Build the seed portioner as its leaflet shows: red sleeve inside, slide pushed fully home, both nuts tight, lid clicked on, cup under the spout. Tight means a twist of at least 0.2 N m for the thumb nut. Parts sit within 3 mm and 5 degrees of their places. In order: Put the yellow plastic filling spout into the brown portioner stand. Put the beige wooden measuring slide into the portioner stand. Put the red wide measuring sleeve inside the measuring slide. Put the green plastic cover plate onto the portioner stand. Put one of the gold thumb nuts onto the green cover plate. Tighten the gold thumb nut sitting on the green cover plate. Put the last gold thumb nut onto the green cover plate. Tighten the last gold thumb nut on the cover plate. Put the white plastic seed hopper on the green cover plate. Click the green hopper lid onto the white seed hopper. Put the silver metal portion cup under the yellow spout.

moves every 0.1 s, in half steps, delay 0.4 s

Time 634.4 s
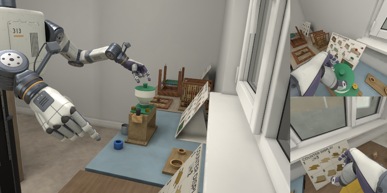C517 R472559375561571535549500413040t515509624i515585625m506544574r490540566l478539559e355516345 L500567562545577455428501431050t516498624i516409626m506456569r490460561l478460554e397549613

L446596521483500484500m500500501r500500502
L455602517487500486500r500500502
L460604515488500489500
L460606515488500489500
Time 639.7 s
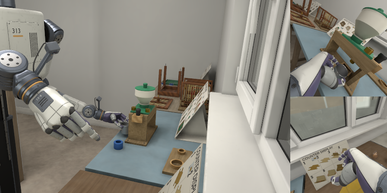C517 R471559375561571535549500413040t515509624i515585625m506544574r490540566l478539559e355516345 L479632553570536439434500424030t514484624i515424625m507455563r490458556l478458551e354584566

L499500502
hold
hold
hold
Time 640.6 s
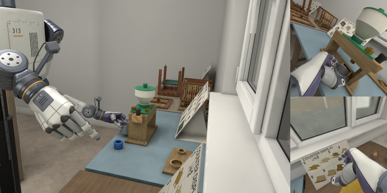C517 R471559375561571535549500413040t515509624i515585625m506544574r490540566l478539559e355516345 L479632553570536439434500425030t515484624i515424625m507454562r490457556l478458551e354584567

L539500487
L537500490
L534500491
L530502491
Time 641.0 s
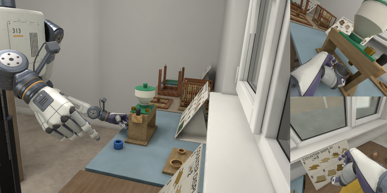C517 R471559375561571535549500413040t515509624i515585625m506544574r490540566l478539559e355516345 L488633551570536439434500425030t515484624i515424625m507454562r490457556l478458551e362588564

L525502491
L519502494
L514504496
L508504498
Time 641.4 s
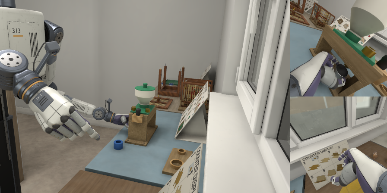C517 R471559375561571535549500413040t515509624i515585625m506544574r490540566l478539559e355516345 L495633549570536439434500425030t515484624i515424625m507454562r490457556l478458551e368590562

Lt499488499
hold
hold
Lt500494499i501506499
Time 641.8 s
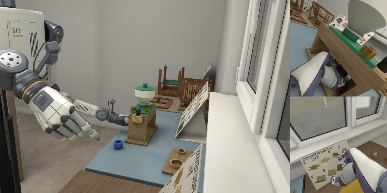C517 R471559375561571535549500413040t515509624i515585625m506544574r490540566l478539559e355516345 L500634548570536439434500425030t515484624i515424625m507454562r490457556l478458551e372592560

Lt500500499i500500501
Lt500502500i500498500
Lt500504500i500496500
Lt500507500i500493499m500501503r500501502l500501501
Lt500505500i500494500m500502507r500504503l500500503
Lt500502500m500502507r500501505l500501503
Lm500501507r500501504l501502506
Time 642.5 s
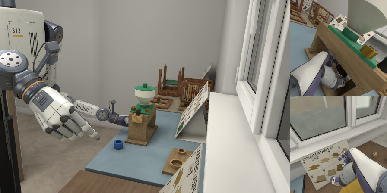C517 R471559375561571535549500413040t515509624i515585625m506544574r490540566l478539559e355516345 L500634548570536439434500425033t516486624i515422626m507454562r490457556l478458551e373592560

Lm500500505r500499505
Ll500500503
L499500502r500500502l500500502
L496500503r500500502
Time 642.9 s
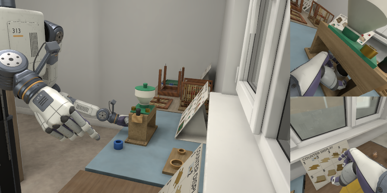C517 R471559375561571535549500413040t515509624i515585625m506544574r490540566l478539559e355516345 L500634548570536439434500425041t516492624i515415625m507457569r490460559l478459554e373592560

L486500513m500500501
L469500529r500500501
L449500545r500501501
L436498556
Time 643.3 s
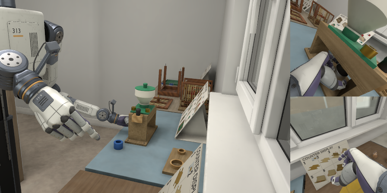C517 R471559375561571535549500413040t515509624i515585625m506544574r490540566l478539559e355516345 L500634548570536439434500425040t516491624i515415625m507457574r490459564l478460558e373592560

L433492557
L440480552
L453476541
L469476529
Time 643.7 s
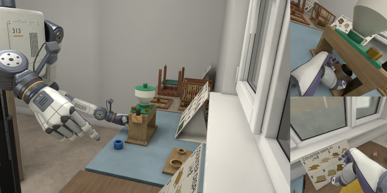C517 R471559375561571535549500413040t515509624i515585625m506544574r490540566l478539559e355516345 L494634553570536439434500424040t516491624i515415625m507457574r490459565l478461559e368589565

L481486515
L492494507
hold
hold
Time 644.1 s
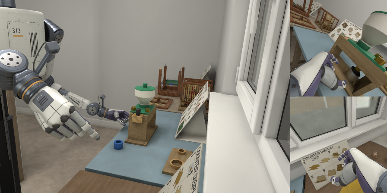C517 R471559375561571535549500413040t515509624i515585625m506544574r490540566l478539559e355516345 L482631563570536439435500424040t516491624i515415625m507457574r490460566l478461559e358581575

hold
hold
hold
hold
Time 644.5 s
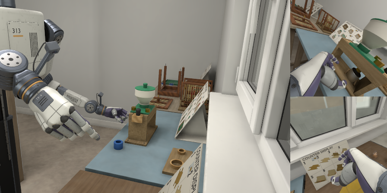C517 R471559375561571535549500413040t515509624i515585625m506544574r490540566l478539559e355516345 L480629565570536439434500424040t516491624i515415625m507457574r490460566l478461559e356579578

hold
hold
hold
hold
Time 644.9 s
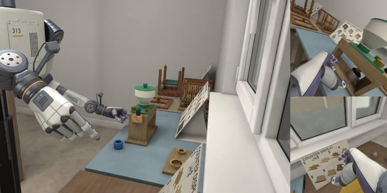C517 R471559375561571535549500413040t515509624i515585625m506544574r490540566l478539559e355516345 L480629565570536439434500425040t516491624i515415625m507457574r490460566l478461559e356579578

hold
hold
hold
hold
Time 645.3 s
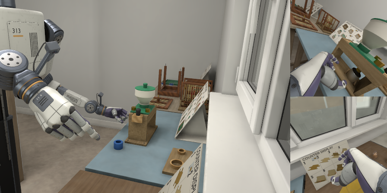C517 R471559375561571535549500413040t515509624i515585625m506544574r490540566l478539559e355516345 L480629565570536439434500425040t516491624i515415625m507457574r490460566l478461559e356579578

done
